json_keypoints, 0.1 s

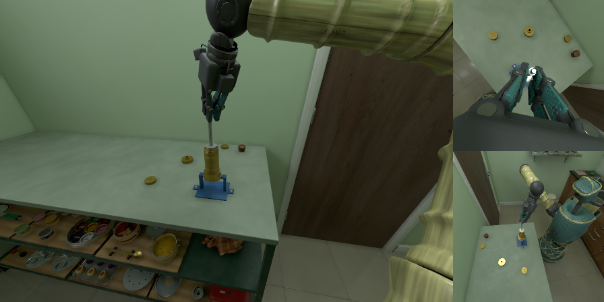R 573 -130 314, 46 8 -88, 18 -98 0, 11. Base. Head -19 28. Camera 137 -30 420, 84 -28 -47, -32 -95 0
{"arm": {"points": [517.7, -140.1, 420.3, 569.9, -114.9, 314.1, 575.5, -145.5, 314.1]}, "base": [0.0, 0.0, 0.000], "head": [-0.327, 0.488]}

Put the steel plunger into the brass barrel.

{"arm": {"points": [517.0, -140.3, 399.7, 570.3, -120.5, 293.6, 573.9, -140.2, 293.6]}, "head": [-0.325, 0.488]}
